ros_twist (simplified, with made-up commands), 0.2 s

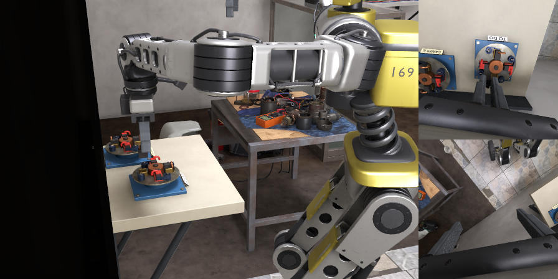R 345 -313 307, 0 0 -100, 0 100 0, 110. L 468 212 94, 0 -1 -100, -29 96 0, 11. Base. Camera 168 1118 511, 16 -90 -40, -99 -17 -1

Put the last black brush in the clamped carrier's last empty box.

right_twist: {linear: {x: 0.000, y: 0.000, z: 0.000}, angular: {x: 0.00, y: 0.00, z: 0.00}}
right_gripper: {position: 0.110}
left_twist: {linear: {x: -0.011, y: 0.067, z: -0.009}, angular: {x: -0.01, y: -0.01, z: 0.52}}
left_gripper: {position: 0.000}
cmd_vel: {linear: {x: 0.000, y: 0.000}, angular: {z: 0.00}}
